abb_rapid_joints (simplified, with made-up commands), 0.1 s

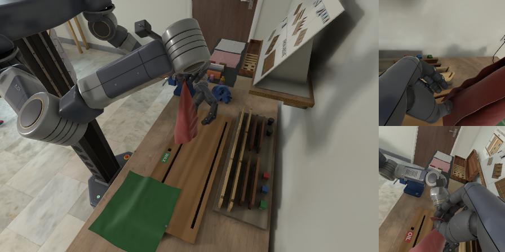R joints 15 95 -59 44 120 -98 -38, 531 -14 412, -33 19 -93, 8 98 17, 0, tips 15 42 123, 21 57 125, 4 58 125, -13 52 122, -27 54 109. L joints 30 43 -47 82 71 -58 29, 585 17 228, -12 -84 -53, -99 14 0, 21, tips 15 -29 124, 21 -65 125, 4 -65 125, -13 -65 121, -27 -67 110. Torso joints 692. Base. Camera 715 -454 720, -23 64 -74, 94 35 1
T_ROB_R: MoveAbsJ [14.6,95.1,-59.0,44.2,120.3,-97.8,-38.3], v10, fine, tool0;
T_ROB_R: g_MoveTo 0.0;
T_ROB_R: Set_thumb [15.1,42.5,122.6];
T_ROB_R: Set_index [21.3,56.7,124.9];
T_ROB_R: Set_middle [3.6,57.6,125.5];
T_ROB_R: Set_ring [-12.5,51.8,121.7];
T_ROB_R: Set_little [-27.1,53.9,109.4];
T_ROB_L: MoveAbsJ [30.0,43.1,-46.8,81.9,70.8,-57.6,29.1], v10, fine, tool0;
T_ROB_L: g_MoveTo 20.9;
T_ROB_L: Set_thumb [14.7,-29.5,124.1];
T_ROB_L: Set_index [20.8,-65.5,125.5];
T_ROB_L: Set_middle [4.2,-65.4,125.4];
T_ROB_L: Set_ring [-12.5,-65.0,121.4];
T_ROB_L: Set_little [-27.3,-67.0,109.5];
Set_torso [691.6];
Set_base [0.0,0.0,0.0];

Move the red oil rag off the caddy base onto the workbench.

T_ROB_R: Set_thumb [16.6,56.6,116.4];
T_ROB_R: Set_index [20.5,47.1,121.2];
T_ROB_R: Set_middle [4.0,53.1,123.4];
T_ROB_R: Set_ring [-12.5,52.5,121.7];
T_ROB_R: Set_little [-27.0,53.9,109.4];
T_ROB_L: g_MoveTo 13.4;
T_ROB_L: Set_thumb [14.7,-32.5,124.1];
T_ROB_L: Set_index [20.8,-61.5,125.5];
T_ROB_L: Set_middle [4.2,-61.4,125.4];
T_ROB_L: Set_ring [-12.5,-62.0,121.4];
T_ROB_L: Set_little [-27.2,-63.9,109.5];
